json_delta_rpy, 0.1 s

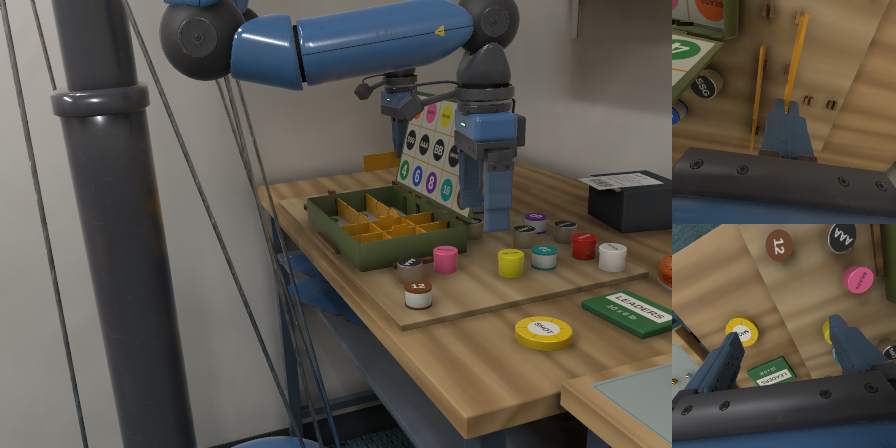R 316 -280 136, 0 0 -100, 22 97 0, 94. L 432 242 104, 1 0 -100, -2 100 0, 2. Base. Camera -80 -958 376, 27 91 -31, 95 -31 -6

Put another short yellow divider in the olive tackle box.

{"left": {"position": {"x": -22.0, "y": -6.4, "z": 3.2}, "rotation": {"roll": 0.0, "pitch": 0.2, "yaw": 0.2}, "grip": 0.00}}
